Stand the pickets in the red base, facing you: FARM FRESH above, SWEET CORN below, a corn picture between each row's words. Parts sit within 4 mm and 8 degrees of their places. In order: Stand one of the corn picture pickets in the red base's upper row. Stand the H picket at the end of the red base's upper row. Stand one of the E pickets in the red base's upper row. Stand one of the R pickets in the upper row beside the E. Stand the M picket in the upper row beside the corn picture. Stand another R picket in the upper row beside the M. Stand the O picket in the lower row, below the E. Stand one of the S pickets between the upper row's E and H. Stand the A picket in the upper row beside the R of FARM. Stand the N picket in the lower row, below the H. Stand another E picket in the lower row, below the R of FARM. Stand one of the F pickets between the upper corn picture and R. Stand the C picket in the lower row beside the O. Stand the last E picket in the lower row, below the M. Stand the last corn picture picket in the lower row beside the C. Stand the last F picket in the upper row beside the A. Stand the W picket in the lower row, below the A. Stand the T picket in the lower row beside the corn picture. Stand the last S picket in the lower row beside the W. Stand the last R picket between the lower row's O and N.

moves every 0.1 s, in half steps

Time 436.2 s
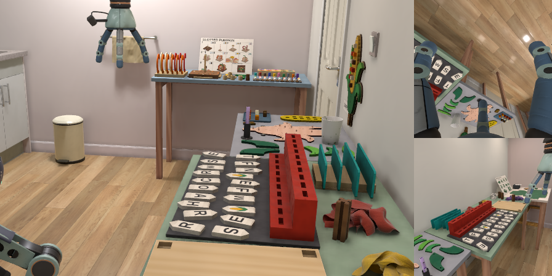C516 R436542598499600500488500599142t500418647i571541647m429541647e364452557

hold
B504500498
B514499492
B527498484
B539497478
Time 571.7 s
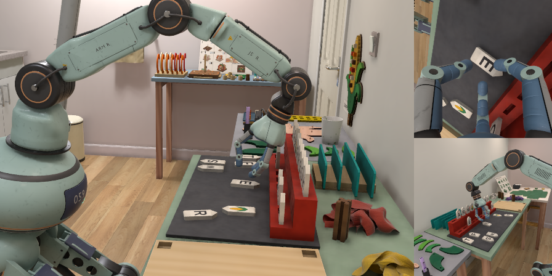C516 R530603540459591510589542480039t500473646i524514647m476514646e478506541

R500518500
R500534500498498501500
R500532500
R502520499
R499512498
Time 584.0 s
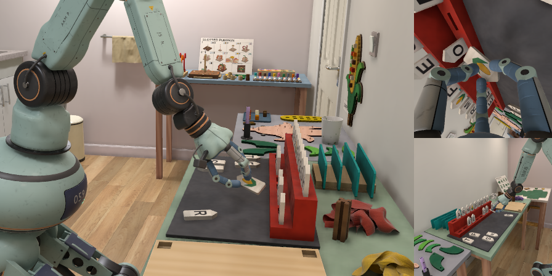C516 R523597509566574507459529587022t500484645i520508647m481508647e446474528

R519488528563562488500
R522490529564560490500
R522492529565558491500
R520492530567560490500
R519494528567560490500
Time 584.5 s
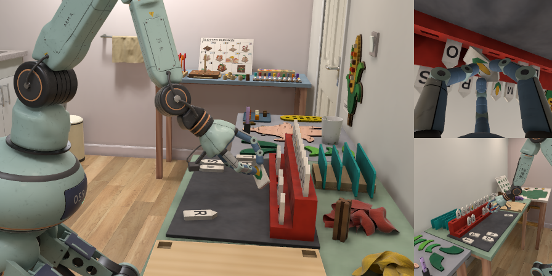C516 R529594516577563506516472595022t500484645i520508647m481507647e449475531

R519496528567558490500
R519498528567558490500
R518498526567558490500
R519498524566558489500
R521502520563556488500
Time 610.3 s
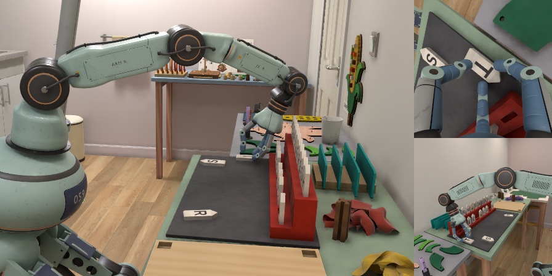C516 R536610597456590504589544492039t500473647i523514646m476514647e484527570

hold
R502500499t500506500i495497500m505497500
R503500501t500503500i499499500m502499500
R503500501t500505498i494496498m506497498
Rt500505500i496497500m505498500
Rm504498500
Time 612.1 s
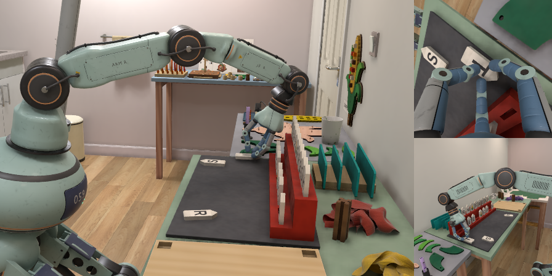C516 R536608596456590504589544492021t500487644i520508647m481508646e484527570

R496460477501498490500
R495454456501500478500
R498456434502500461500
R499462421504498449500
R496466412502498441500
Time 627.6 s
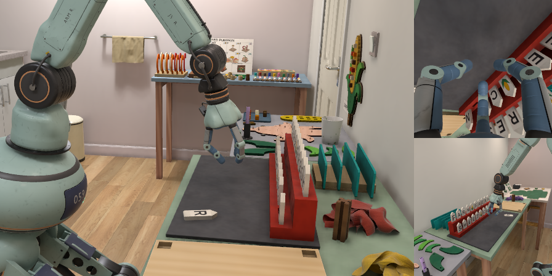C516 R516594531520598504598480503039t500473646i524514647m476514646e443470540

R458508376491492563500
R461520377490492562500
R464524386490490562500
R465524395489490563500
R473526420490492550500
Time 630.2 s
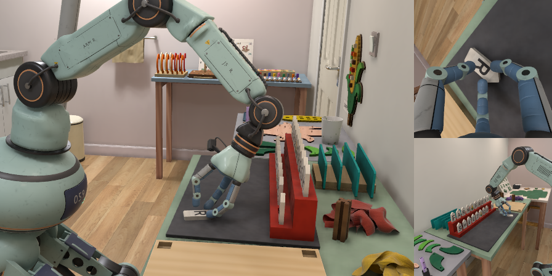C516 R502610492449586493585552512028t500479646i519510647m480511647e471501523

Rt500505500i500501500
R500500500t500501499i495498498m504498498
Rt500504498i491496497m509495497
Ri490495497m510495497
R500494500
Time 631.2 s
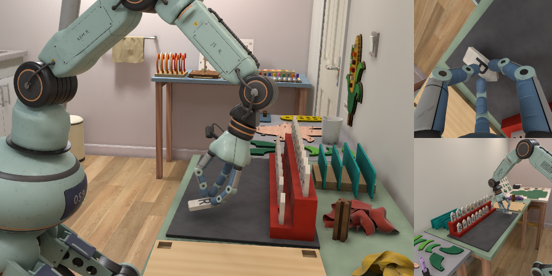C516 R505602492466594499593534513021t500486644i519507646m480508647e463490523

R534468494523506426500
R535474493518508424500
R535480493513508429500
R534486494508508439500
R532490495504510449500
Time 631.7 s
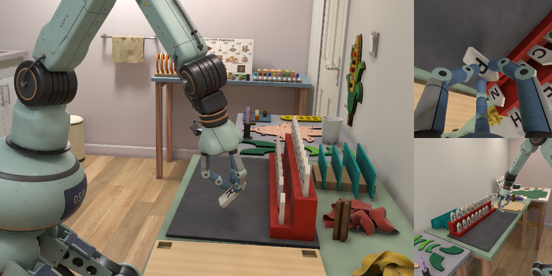C516 R516595491531594514594468507021t500486644i519506646m481508647e447477522

R533492497502510457500
R530494496500510461500
R529498499499510463500
R529498499500512465500
R529500499498512466500
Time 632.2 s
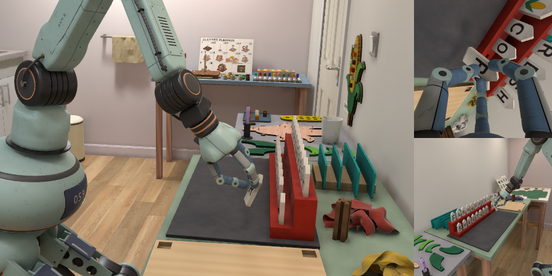C516 R526593490564577509577436498021t500486644i519506646m481508647e446476521

R531500498496514465500
R533500497495516464500
R531504498491516466500
R528506497490516471500
R524508497491514477500
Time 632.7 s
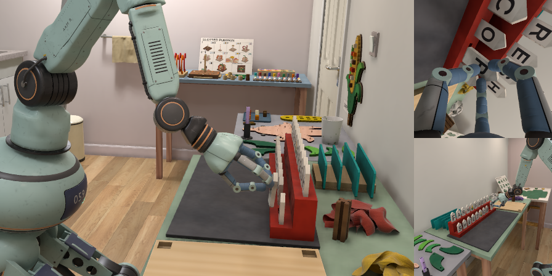C516 R535593489584554494554416494021t500486644i519506646m481508647e452482519

R520508498495508487500
R515508498497504495500
hold
hold
R500498500
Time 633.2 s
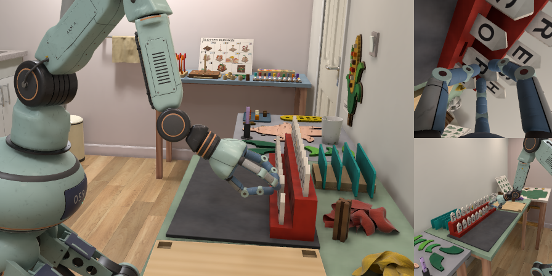C516 R538595488586549489549413494021t500486644i519506646m481508647e456485519

hold
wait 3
R501504502502502499500
R504508502504506500500
R504510502505506501500
R503510501504504502500
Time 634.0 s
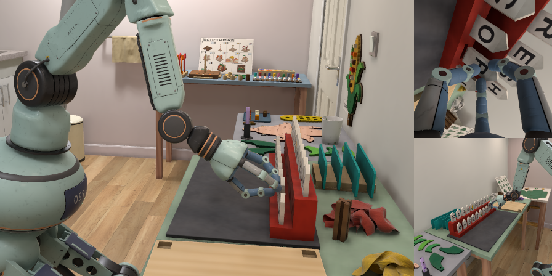C516 R538596488586550488549413490021t500486644i519506646m481508647e457485519

R500510500
R500512500
R500512500
R500512500
R500510500
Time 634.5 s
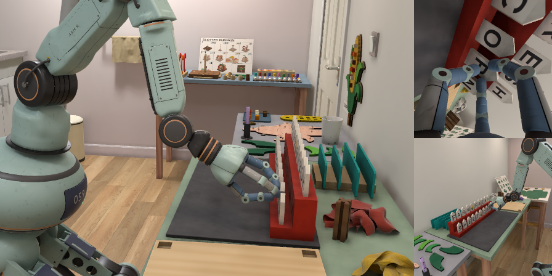C516 R538599488586550488549414489021t500486644i519506646m481508647e458487518

R500508500
R500506500
hold
hold
hold
hold
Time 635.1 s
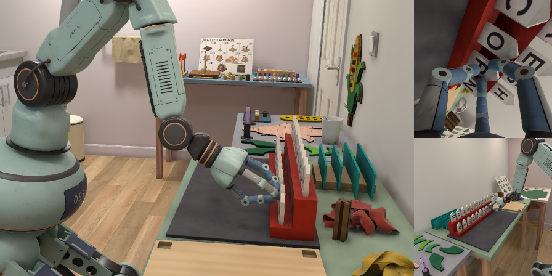C516 R538600488586550488549413490021t500486644i520507646m481508647e459488518

R500500500t500499500i492499497m508498496
R498500501t500494501i497502499m503501498
R498498501t500489502i503505500m497504500
R496496500t500488502i504506500m496506500
R482488501i505507500m495505500
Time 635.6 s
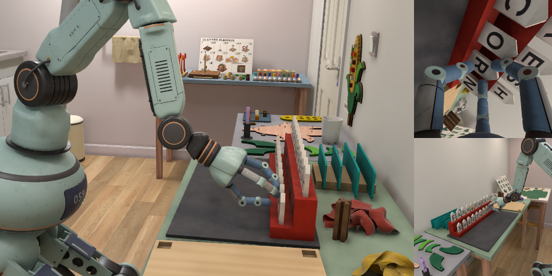C516 R537600489586550488549414490034t500475646i522511646m478512646e459488518

R469476502i503504500m497503500
R444452496m499501500
R424430490
R422424484
R436436478
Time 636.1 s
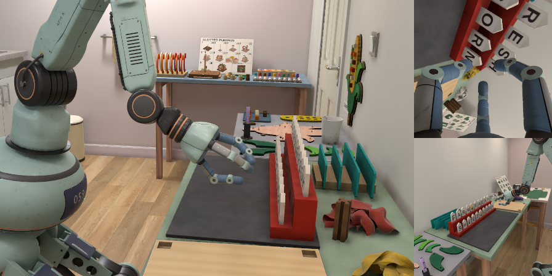C516 R520584486586550487549413489039t500473647i524514646m476514646e445475522

R456456482
R473474490
R489488497
hold
hold
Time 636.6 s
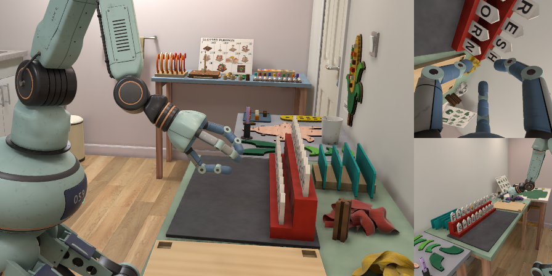C516 R515579484586550488549414489039t500473647i524514646m476514646e438470524

R500500500
hold
hold
hold
hold
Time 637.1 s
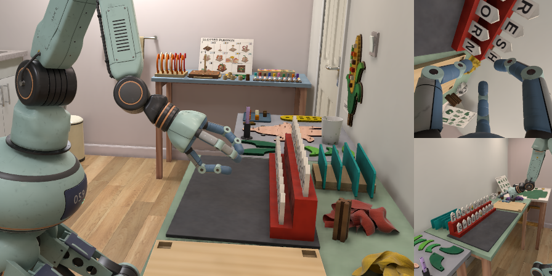C516 R515579484586550488549414489039t500473647i524514646m476514646e438470524

hold
hold
hold
hold
hold
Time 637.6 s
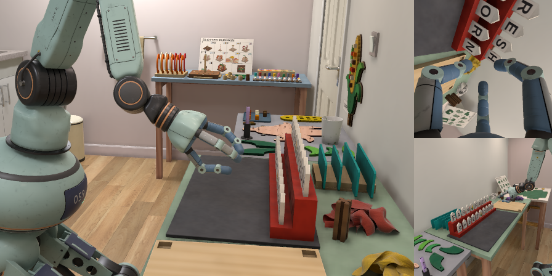C516 R515579484586550488549414489039t500473647i524514646m476514646e438470524

done
